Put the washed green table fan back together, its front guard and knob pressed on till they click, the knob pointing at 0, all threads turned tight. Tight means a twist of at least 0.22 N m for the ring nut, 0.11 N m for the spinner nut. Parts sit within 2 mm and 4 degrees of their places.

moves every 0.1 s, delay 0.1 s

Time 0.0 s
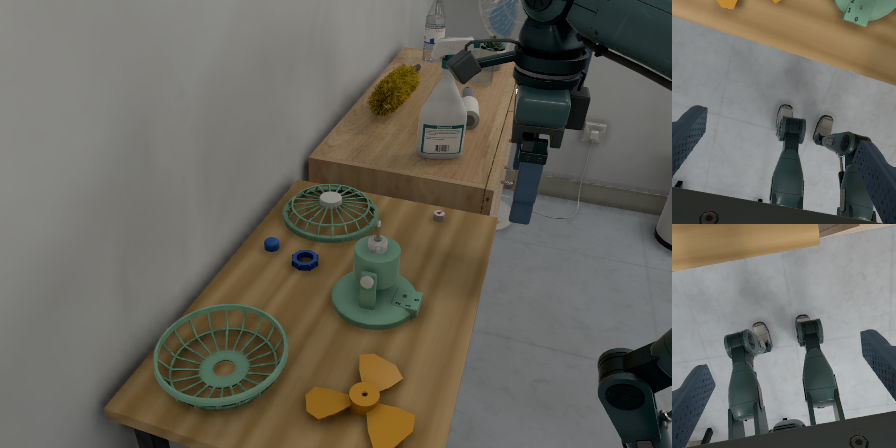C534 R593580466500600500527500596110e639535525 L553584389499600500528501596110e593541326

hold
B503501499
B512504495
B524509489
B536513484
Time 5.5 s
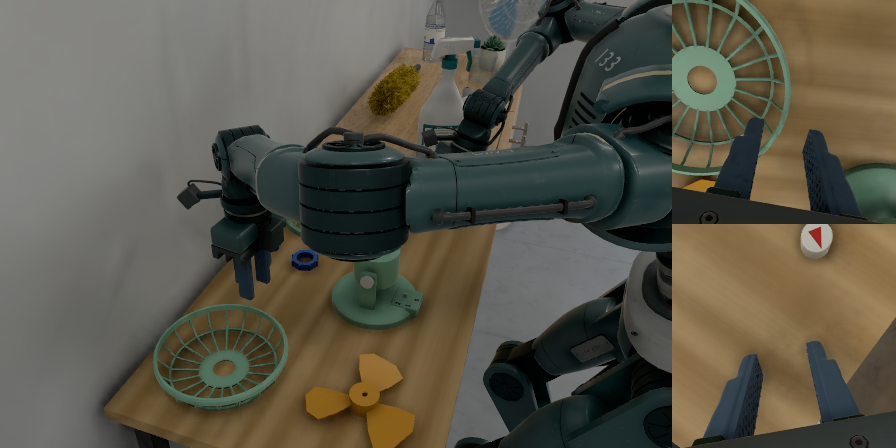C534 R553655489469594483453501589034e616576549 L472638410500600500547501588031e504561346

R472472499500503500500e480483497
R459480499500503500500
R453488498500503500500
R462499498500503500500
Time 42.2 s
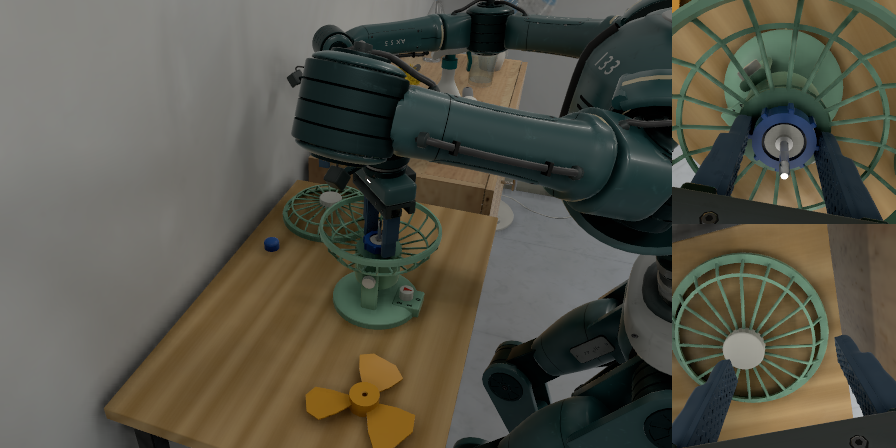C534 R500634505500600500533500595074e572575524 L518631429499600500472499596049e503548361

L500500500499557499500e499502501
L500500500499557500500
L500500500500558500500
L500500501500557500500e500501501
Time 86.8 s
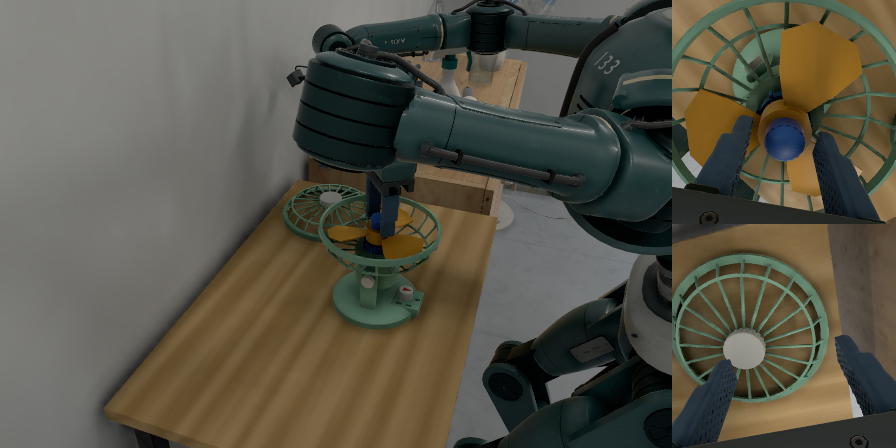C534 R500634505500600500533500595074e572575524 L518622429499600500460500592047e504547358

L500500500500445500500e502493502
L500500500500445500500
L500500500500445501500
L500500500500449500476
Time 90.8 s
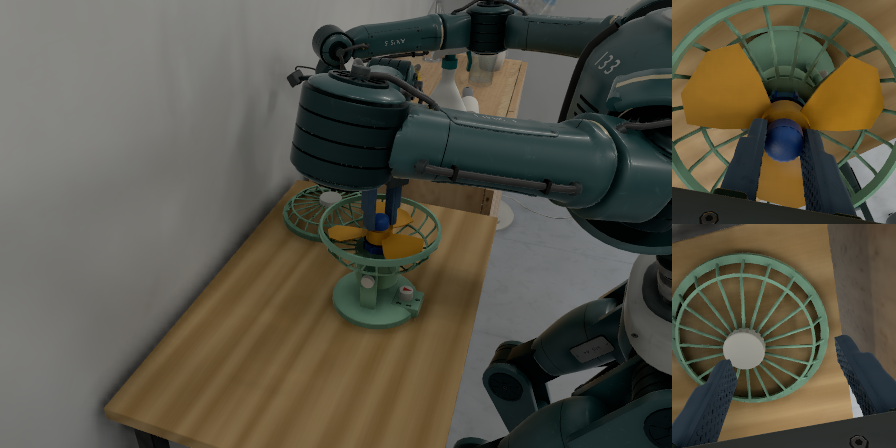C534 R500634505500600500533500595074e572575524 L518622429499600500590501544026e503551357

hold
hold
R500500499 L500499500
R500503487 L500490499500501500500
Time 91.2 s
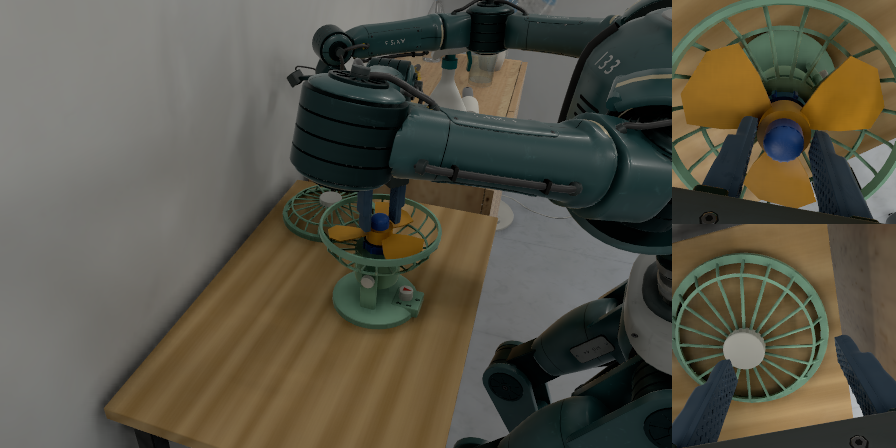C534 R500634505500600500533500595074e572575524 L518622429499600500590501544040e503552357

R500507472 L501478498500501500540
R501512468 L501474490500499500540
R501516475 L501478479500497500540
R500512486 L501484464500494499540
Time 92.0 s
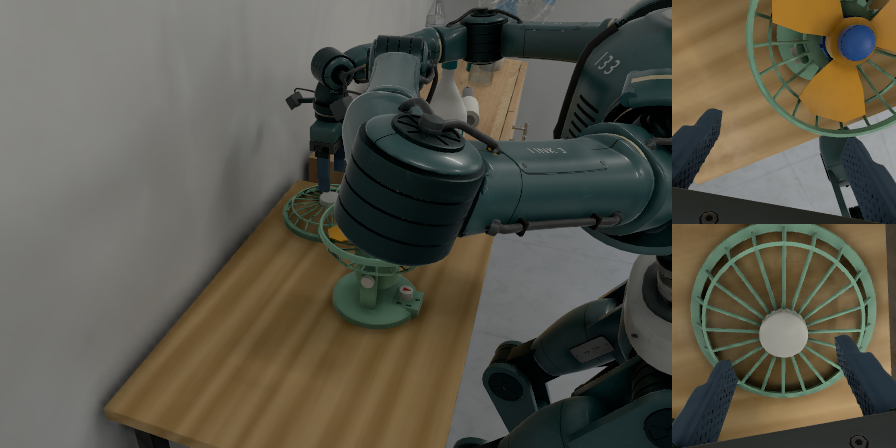C534 R500640492500600500533500595074e569578520 L518609405499600500584501554094e513551333

L501498437499491500500
L501500439499492500500
L501500443499492500500
L501500453499494500500
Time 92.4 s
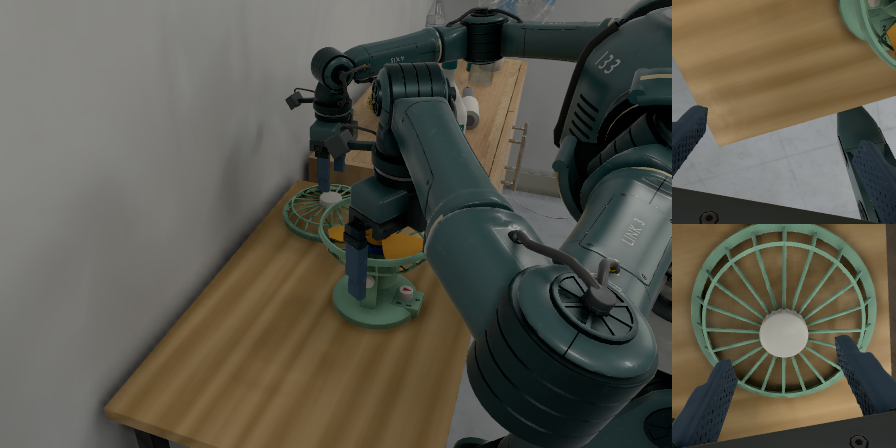C534 R500640492500600500533500595074e569578520 L519608378499600501576500565110e533564308

L500501466499496500500
L499501482
L500500494499499500500
L500500499
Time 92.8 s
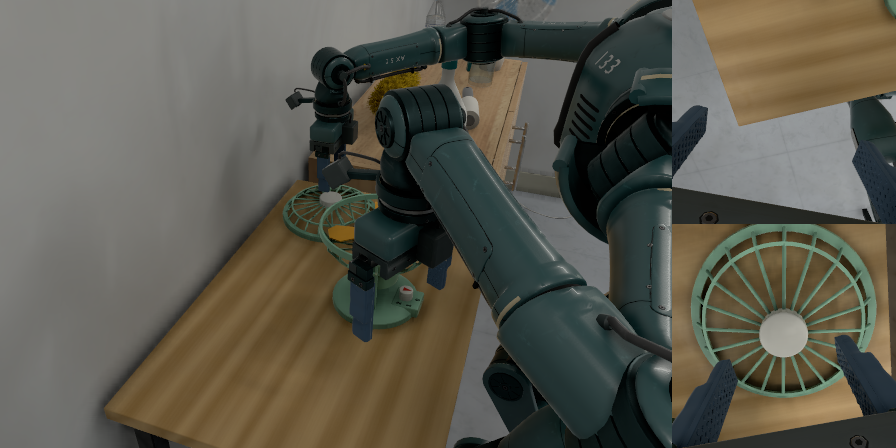C534 R500640492500600500533500595074e569578520 L519608366499600500573501569110e548574300

hold
hold
R499508500
R498518501
R499522501
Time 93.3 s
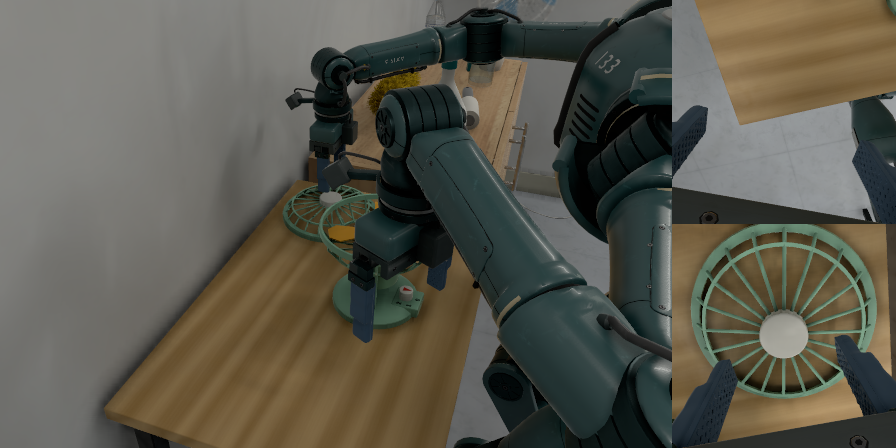C534 R500640492500600500533500595074e569579519 L519608366499600500573501569110e548574300

R500521501500500500483
R500517500
R500513500
R500508500
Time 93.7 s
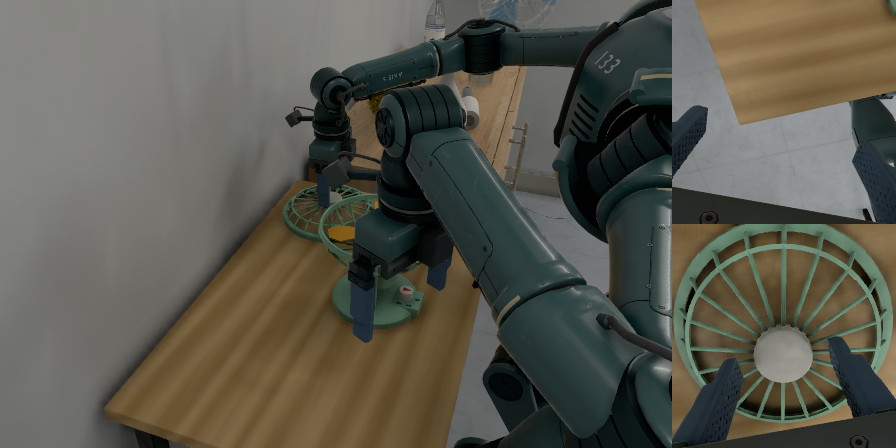C534 R500650492500600500533500595060e569583518 L519608366499600500573501569110e548574300

hold
hold
R500500500500500500460
R500500500500500500460
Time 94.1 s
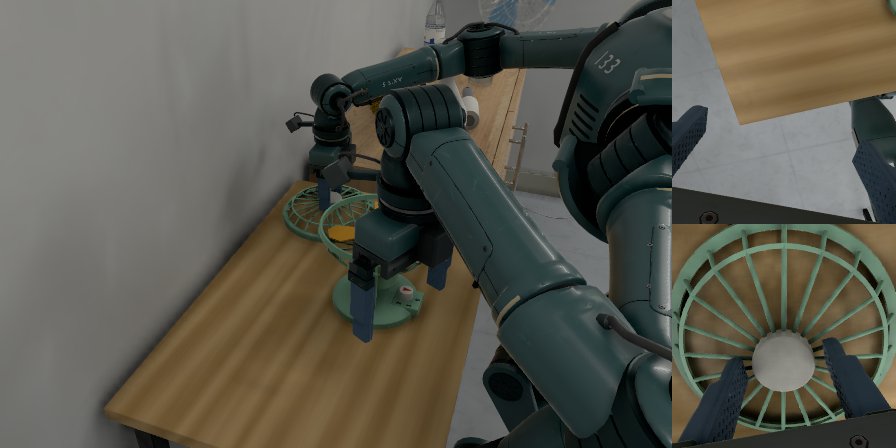C534 R500652492500600500533500595057e569584518 L519608366499600500573501569110e548574300

R500500500500500500460
R500501500500500500460
R500500500500500500490
R500490500500500500490
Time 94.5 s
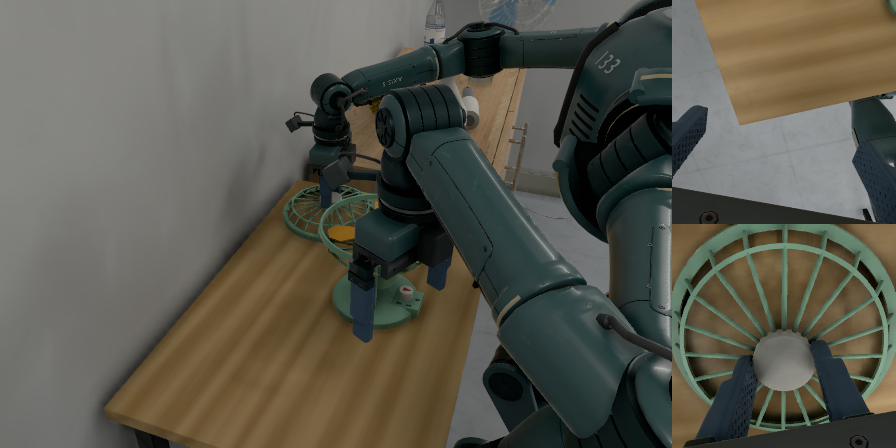C534 R500651492500600500532500595041e569584518 L519608366499600500573501569110e548574300

R500476500500500500490
R500459497
R502448493
R503443488
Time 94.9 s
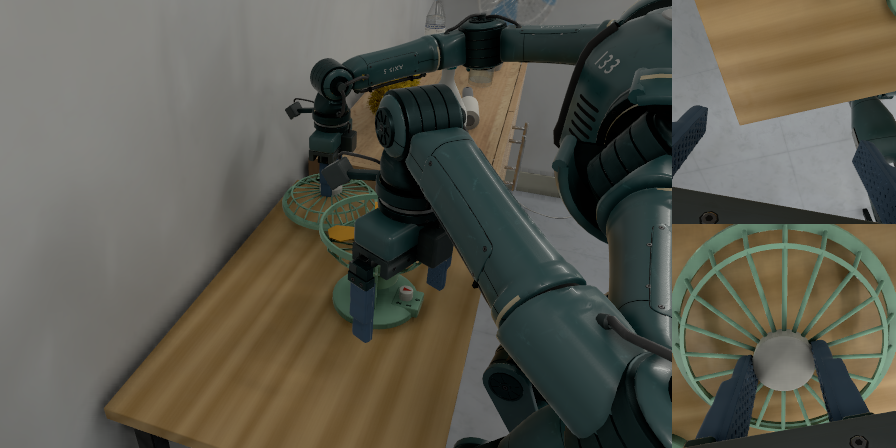C534 R500642492500600500532500595041e569579519 L519608366499600500573501569110e548574300

R505444482
R508449473
R511452465
R513461459
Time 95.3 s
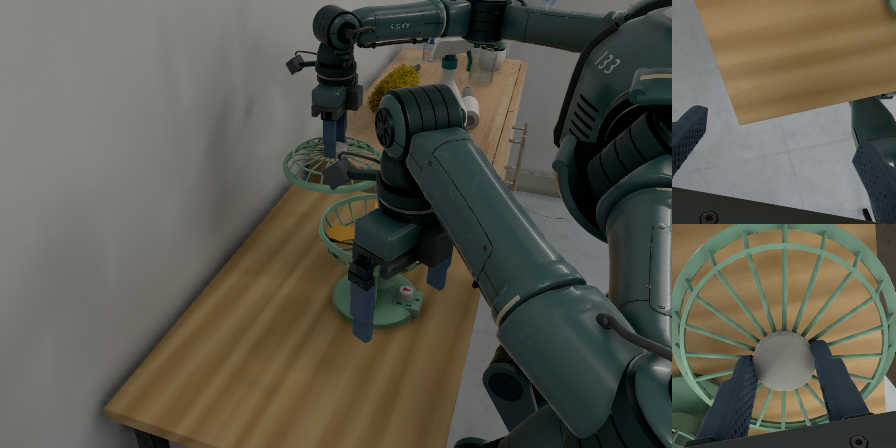C534 R502618484500600500533500595041e568568519 L519608366499600500573501569110e548574300

R514468453
R515478448
R516485445
R517492444
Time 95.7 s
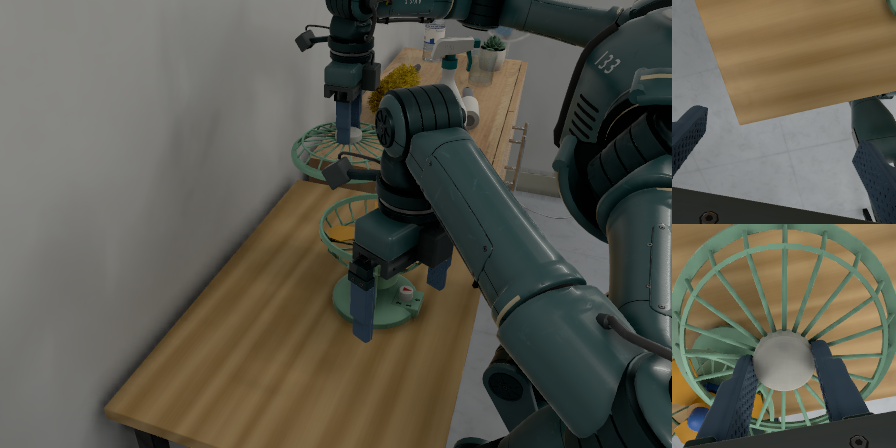C534 R508604464500600500533500595041e564561512 L519608366499600500573501569110e548574300

R517499444
R516505446
R515510450
R512512463
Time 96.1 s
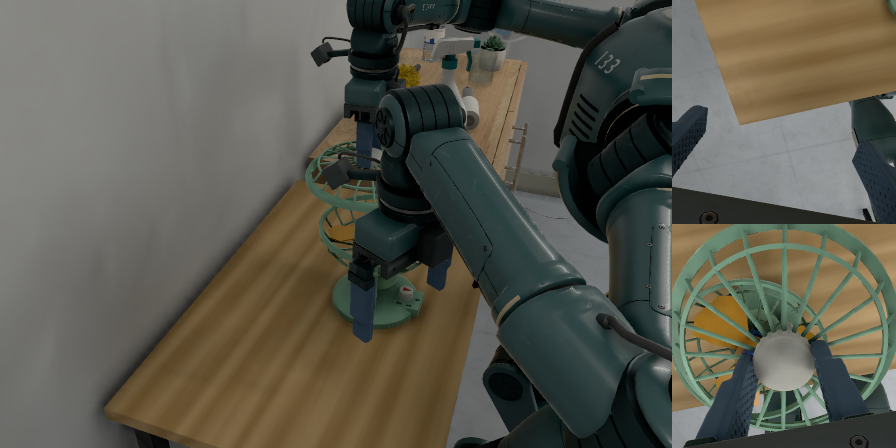C534 R515603440500600500533500595041e559559500 L519608366499600500573501569110e548574300

R507512477
R503508489
hold
hold
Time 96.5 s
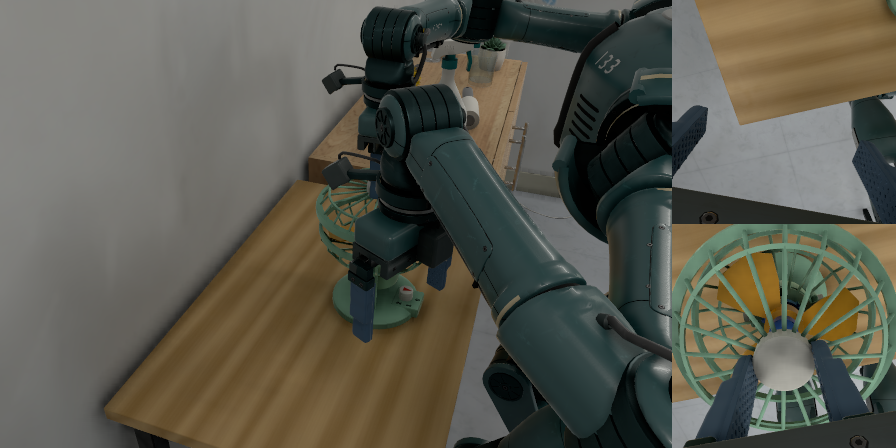C534 R519608429500600500533500595041e556561493 L519608366499600500573501569110e548574300

hold
R501510500
R501519500
R500518500
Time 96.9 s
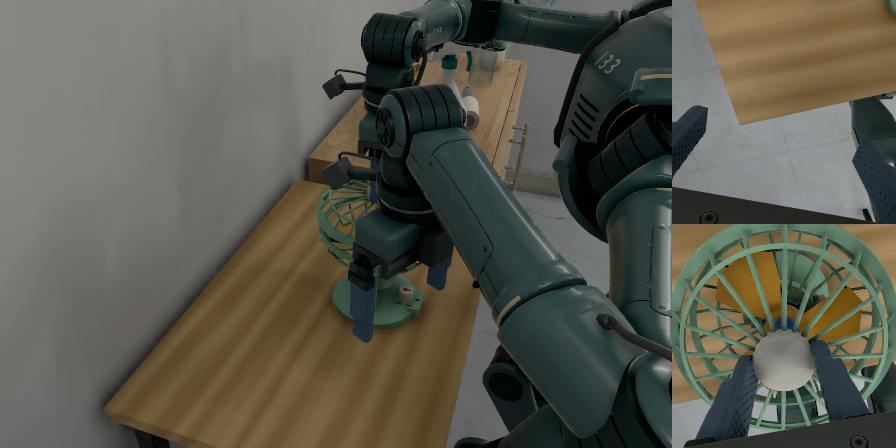C534 R519611429500600500533500595041e556562493 L519608366499600500573501569110e548574300

R500513501
R500510501
R500510500
R500510500
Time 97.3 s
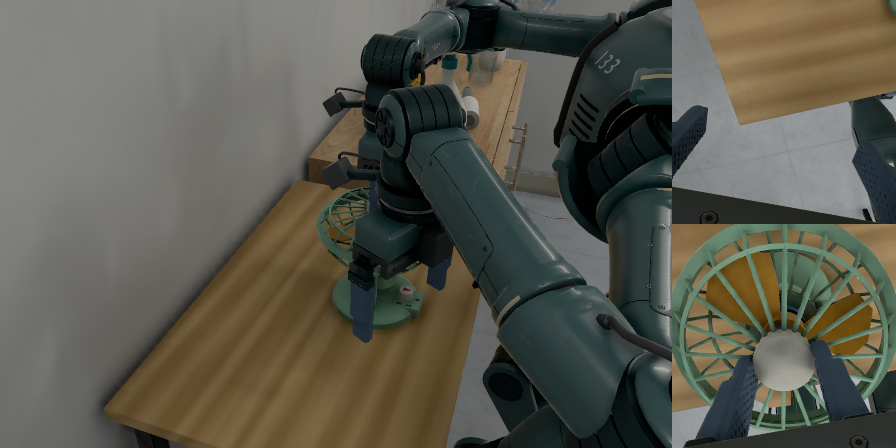C534 R519616429500600500533500595041e556565494 L519608366499600500573501569110e548574300

R500514500
R500514500
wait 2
R500510500
R500506500
R500502500
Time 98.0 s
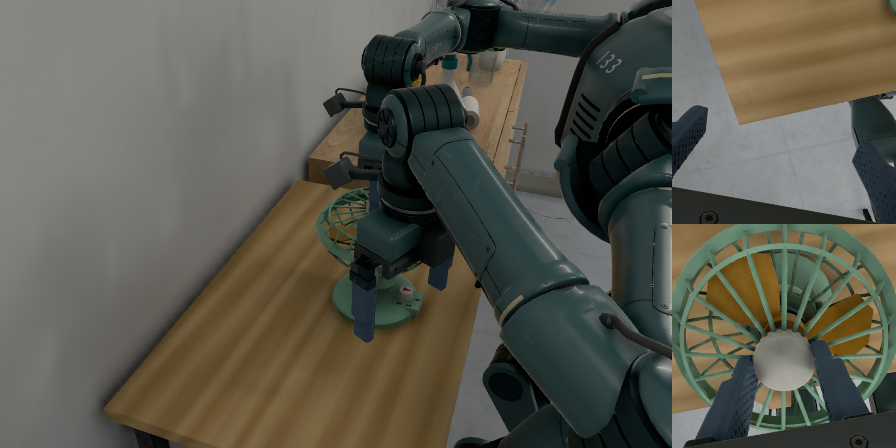C534 R519616429499600500533500595041e556565494 L519608366499600500573501569110e548574300

R500499500
R500498500
hold
hold
R500500500
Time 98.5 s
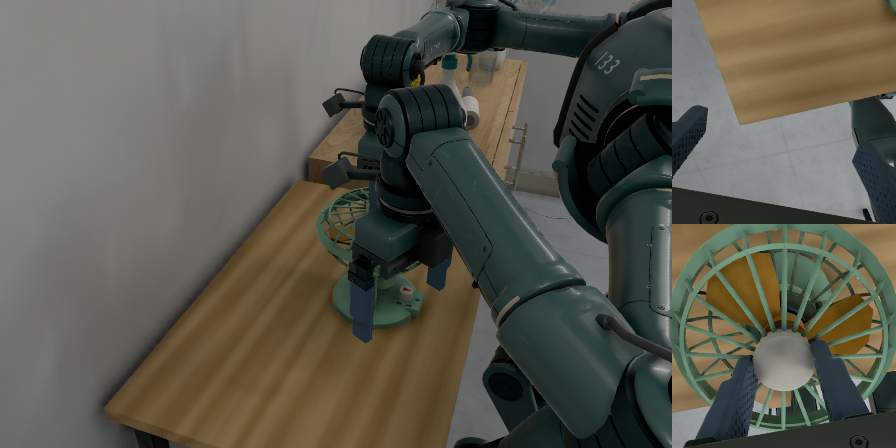C534 R519616429500600500533500595041e556565494 L519608366499600500573501569110e548574300

hold
hold
hold
R500500500500500500515
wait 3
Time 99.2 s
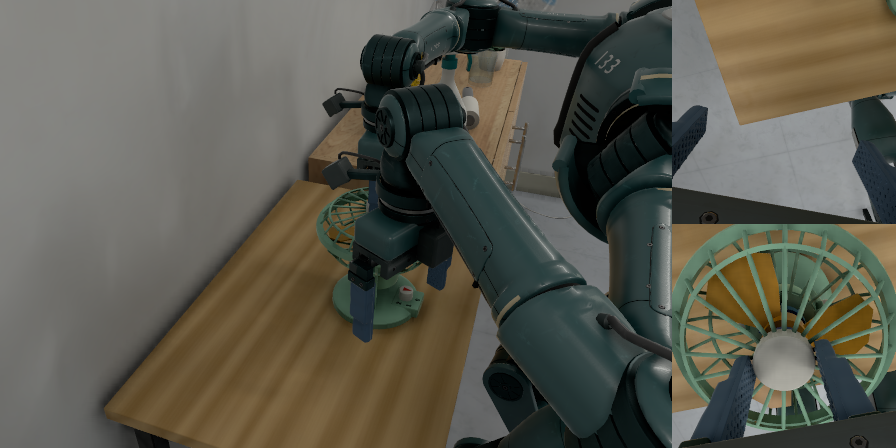C534 R519616429500600500533500595046e556565494 L519608366499600500573501569110e548574300

R501495500
R501483501
R503474506500500500540
R508475517500500500540
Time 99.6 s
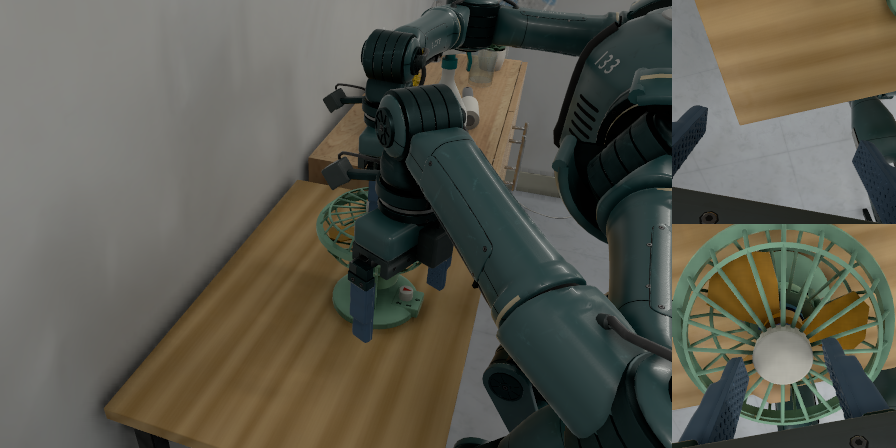C534 R519613429500600500533500595056e556564494 L519608366499600500573501569110e548574300

R515481530500500500540
R521486542500500500536
R526492549
R526496550
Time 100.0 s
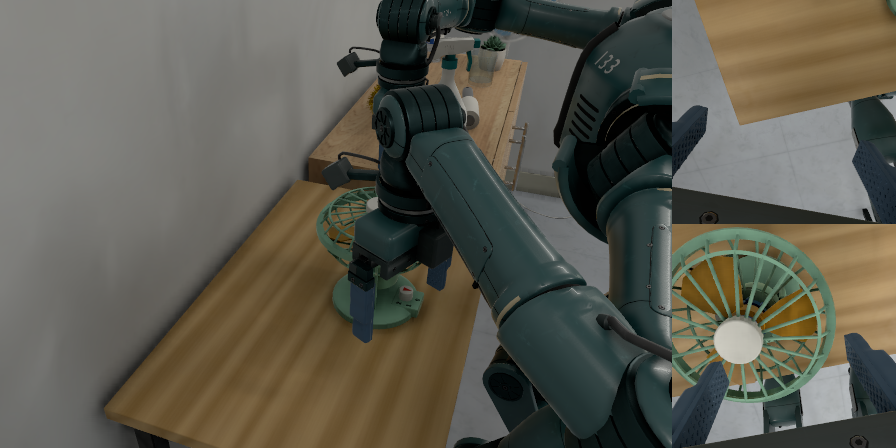C534 R525604441500600500532500595092e561560506 L519608366499600500573501569110e548574300

R524499546
R518500535
R512501522
R505501510
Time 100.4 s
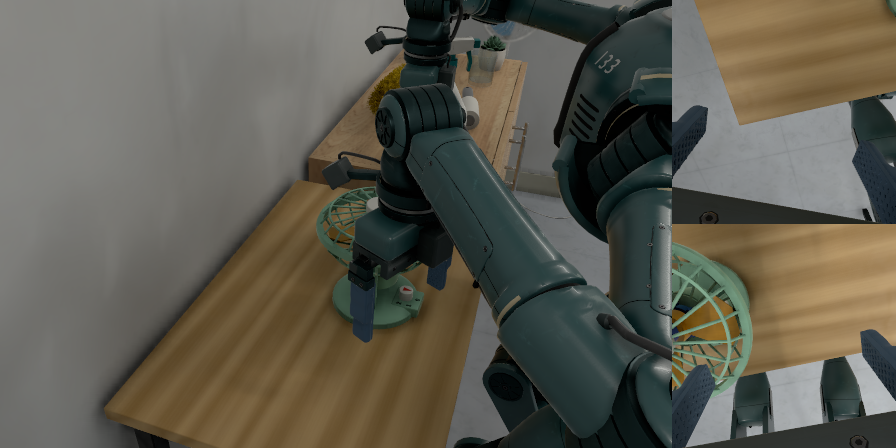C534 R535603460500600500533501595110e572561524 L519608366499600500573501569110e548574300

hold
hold
hold
hold
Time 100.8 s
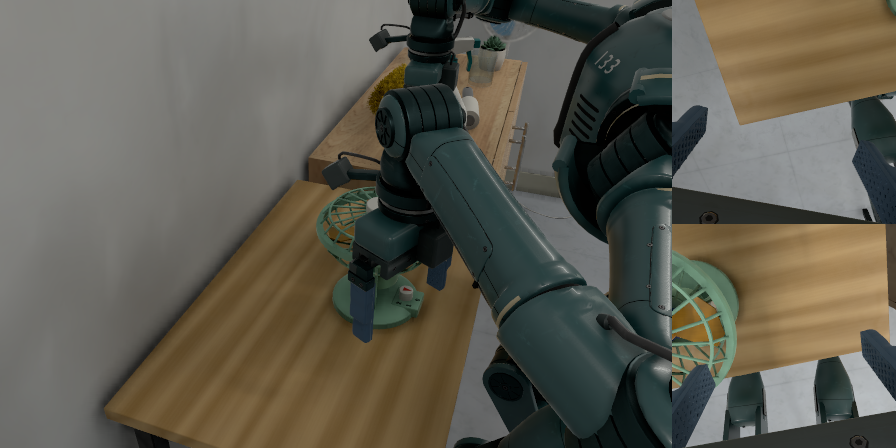C534 R536603462500600500532500595110e574561526 L519608366499600500573501569110e548574300

hold
hold
hold
hold
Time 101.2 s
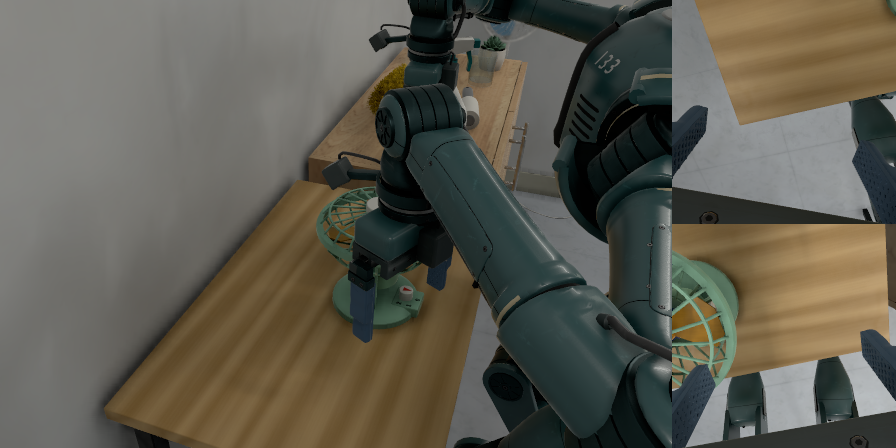C534 R536603462500600500533500595110e574561526 L519608366499600500573501569110e548574300

hold
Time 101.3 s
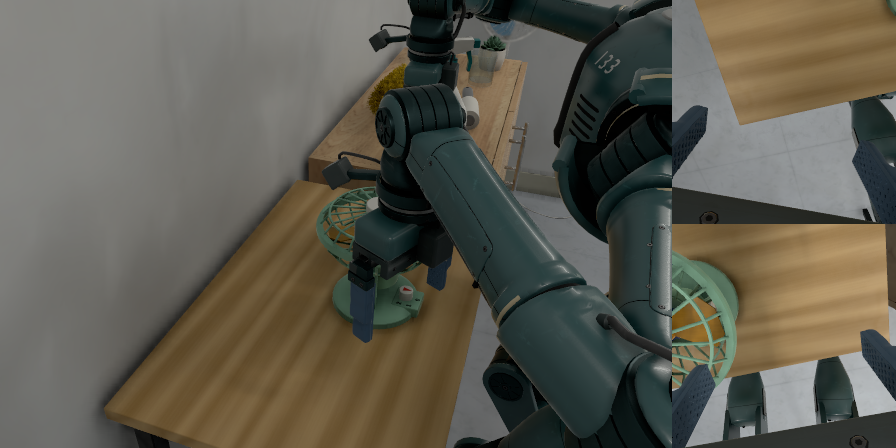C534 R536603462500600500533500595110e574561526 L519608366499600500573501569110e548574300

hold
hold
hold
hold
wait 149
done
